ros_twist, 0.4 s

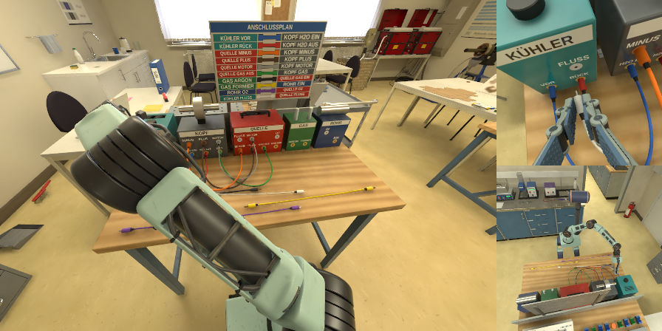R 625 426 121, 56 0 -83, 0 -100 0, 13. Base. Head -9 41. Camera 4 123 546, 74 -11 -66, -15 -99 0

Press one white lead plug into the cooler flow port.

twist: {linear: {x: 0.031, y: 0.001, z: -0.002}, angular: {x: 0.00, y: 0.00, z: 0.00}}
gripper: {position: 0.000}
cmd_vel: {linear: {x: 0.000, y: 0.000}, angular: {z: 0.000}}
head: {pan: 0.00, tilt: 0.00}
